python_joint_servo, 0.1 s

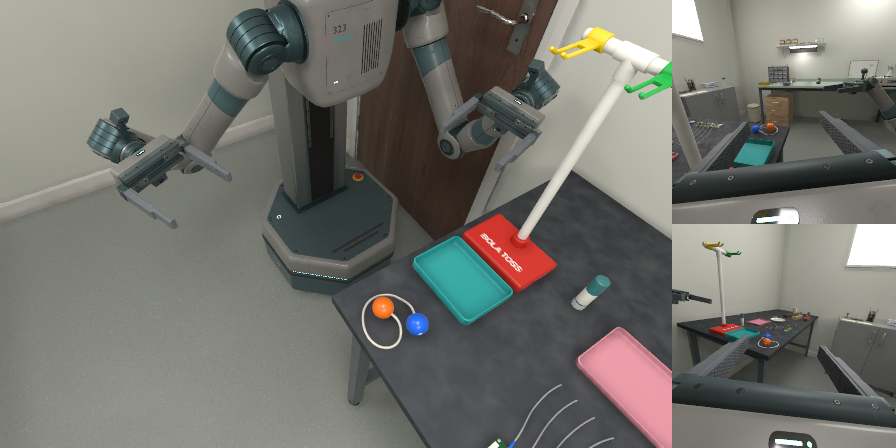R joints -28 23 81 133 -67 73 -34, 314 -513 919, 94 34 -7, 34 -94 -3, 128. L joints 27 7 -2 125 -95 84 -19, 518 3 939, 15 -99 -7, -98 -16 13, 128. Torso joints 525. Camera 864 -583 1444, -52 36 -78, 57 82 0
right.servo_j([-0.480, 0.402, 1.411, 2.320, -1.172, 1.266, -0.590])
right.gripper.move(0.128)
left.servo_j([0.475, 0.118, -0.035, 2.188, -1.661, 1.468, -0.336])
left.gripper.move(0.128)
torso.move(0.525)

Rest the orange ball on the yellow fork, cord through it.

right.servo_j([-0.480, 0.403, 1.411, 2.319, -1.172, 1.266, -0.589])
left.servo_j([0.476, 0.117, -0.036, 2.188, -1.662, 1.468, -0.334])
